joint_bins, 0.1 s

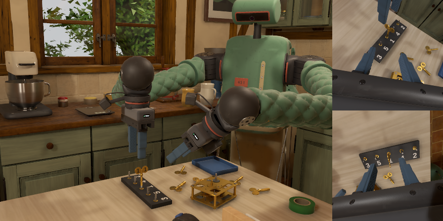R joints 78 20 -58 63 66 -107 73, 1007 -140 124, 0 0 -100, -60 -80 0, 47. L joints 81 18 -70 53 116 -79 -69, 1016 -16 135, -13 -72 -68, -98 18 0, 51. Torso joints 606. Camera 1789 287 411, -90 -40 -19, -41 91 2

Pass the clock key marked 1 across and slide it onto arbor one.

130 127 129 127 128 126 128 115 129 128 129 127 128 127 128 117 128
